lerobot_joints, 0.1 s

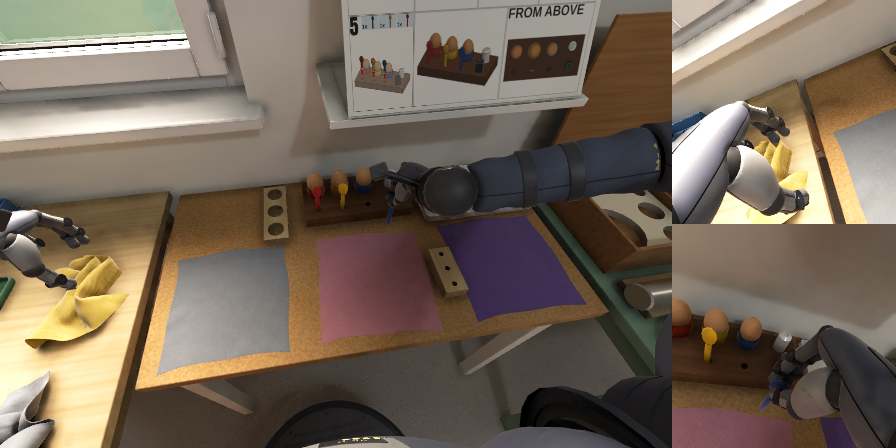R joints 101 54 -124 124 -152 63 -60, 534 -212 136, 23 19 -96, 92 -36 15, 1, tips 15 36 125, 24 53 126, 7 53 126, -10 43 55, -22 42 51. L joints 79 95 -80 133 65 -58 59, 430 350 213, 3 -17 -98, -98 -17 0, 65, tips 15 -7 124, 24 -87 125, 6 -87 125, -10 -40 66, -21 -39 59. Torso joints 664. Base. Head -10 52. Camera 124 -13 609, 61 -11 -79, -17 -98 0
{"right_j1.pos": 101.5, "right_j2.pos": 54.2, "right_j3.pos": -124.4, "right_j4.pos": 124.4, "right_j5.pos": -152.0, "right_j6.pos": 63.1, "right_j7.pos": -60.2, "right_grip.pos": 2, "right_thumb_x.pos": 15.2, "right_thumb_y.pos": 36.4, "right_thumb_z.pos": 124.5, "right_index_x.pos": 23.5, "right_index_y.pos": 52.7, "right_index_z.pos": 126.1, "right_middle_x.pos": 6.9, "right_middle_y.pos": 52.9, "right_middle_z.pos": 125.5, "right_ring_x.pos": -9.8, "right_ring_y.pos": 43.4, "right_ring_z.pos": 55.4, "right_little_x.pos": -22.1, "right_little_y.pos": 41.7, "right_little_z.pos": 50.7, "left_j1.pos": 79.2, "left_j2.pos": 95.0, "left_j3.pos": -80.2, "left_j4.pos": 133.0, "left_j5.pos": 65.3, "left_j6.pos": -58.3, "left_j7.pos": 58.9, "left_grip.pos": 68, "left_thumb_x.pos": 15.2, "left_thumb_y.pos": -6.6, "left_thumb_z.pos": 124.4, "left_index_x.pos": 23.5, "left_index_y.pos": -86.9, "left_index_z.pos": 125.3, "left_middle_x.pos": 5.9, "left_middle_y.pos": -86.8, "left_middle_z.pos": 125.3, "left_ring_x.pos": -9.8, "left_ring_y.pos": -40.0, "left_ring_z.pos": 65.8, "left_little_x.pos": -21.0, "left_little_y.pos": -38.7, "left_little_z.pos": 59.3, "t1.pos": 664.3, "forward.pos": 0.0, "left.pos": 0.0, "turn_left.pos": 0.0, "pan.pos": -10.0, "tilt.pos": 52.0}

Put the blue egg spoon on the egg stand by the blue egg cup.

{"right_j1.pos": 100.3, "right_j2.pos": 54.2, "right_j3.pos": -122.7, "right_j4.pos": 119.8, "right_j5.pos": -151.7, "right_j6.pos": 54.0, "right_j7.pos": -67.6, "right_grip.pos": 0, "right_thumb_x.pos": 16.1, "right_thumb_y.pos": 48.0, "right_thumb_z.pos": 121.1, "right_index_x.pos": 21.9, "right_index_y.pos": 45.9, "right_index_z.pos": 123.7, "right_middle_x.pos": 5.6, "right_middle_y.pos": 47.2, "right_middle_z.pos": 122.6, "right_ring_x.pos": -9.9, "right_ring_y.pos": 43.7, "right_ring_z.pos": 55.3, "right_little_x.pos": -21.7, "right_little_y.pos": 41.7, "right_little_z.pos": 50.7, "left_j1.pos": 79.2, "left_j2.pos": 94.9, "left_j3.pos": -80.2, "left_j4.pos": 133.0, "left_j5.pos": 65.4, "left_j6.pos": -58.4, "left_j7.pos": 58.9, "left_grip.pos": 68, "left_thumb_x.pos": 15.3, "left_thumb_y.pos": -5.9, "left_thumb_z.pos": 124.7, "left_index_x.pos": 23.5, "left_index_y.pos": -86.6, "left_index_z.pos": 125.2, "left_middle_x.pos": 5.9, "left_middle_y.pos": -86.9, "left_middle_z.pos": 125.4, "left_ring_x.pos": -9.9, "left_ring_y.pos": -40.1, "left_ring_z.pos": 65.8, "left_little_x.pos": -20.7, "left_little_y.pos": -38.7, "left_little_z.pos": 59.3, "t1.pos": 664.1, "forward.pos": 0.0, "left.pos": 0.0, "turn_left.pos": 0.0, "pan.pos": -10.0, "tilt.pos": 52.0}
